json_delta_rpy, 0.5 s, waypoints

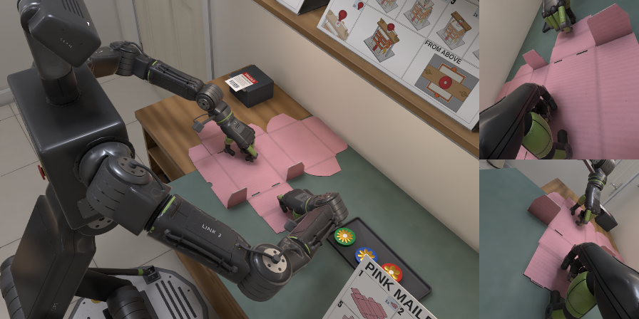R 465 -210 800, 0 14 -99, 0 99 14, 24, tips 17 19 107, 17 73 107, 6 44 74, -10 40 66, -21 39 60. L 469 66 799, 2 0 -100, -51 86 -1, 22, tips 17 -21 106, 17 -73 108, 6 -44 74, -10 -40 66, -21 -39 59. Base. Camera -70 -857 1893, 35 60 -72, 86 -51 -1

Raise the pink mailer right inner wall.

{"right": {"position": {"x": 0.4, "y": 25.8, "z": 44.0}, "rotation": {"roll": 0.6, "pitch": 0.2, "yaw": 0.1}, "grip": 0.12, "thumb": {"thumb_x": 0.0, "thumb_y": 4.2, "thumb_z": -1.1}, "index": {"index_x": 0.0, "index_y": 0.1, "index_z": 0.0}, "middle": {"middle_x": 0.0, "middle_y": 0.0, "middle_z": 0.1}, "little": {"little_x": 0.2, "little_y": 0.0, "little_z": 0.1}}, "left": {"position": {"x": -2.7, "y": 0.7, "z": -13.0}, "rotation": {"roll": 0.8, "pitch": 0.9, "yaw": 0.1}, "grip": 0.28, "thumb": {"thumb_x": 1.0, "thumb_y": -0.1, "thumb_z": 1.1}, "index": {"index_x": -2.0, "index_y": -10.4, "index_z": 5.0}, "middle": {"middle_x": 0.0, "middle_y": 0.0, "middle_z": -0.5}, "little": {"little_x": -0.5, "little_y": 0.0, "little_z": 0.2}}, "base": {"forward": 0.0, "left": 0.1, "turn_left": 0.0}}
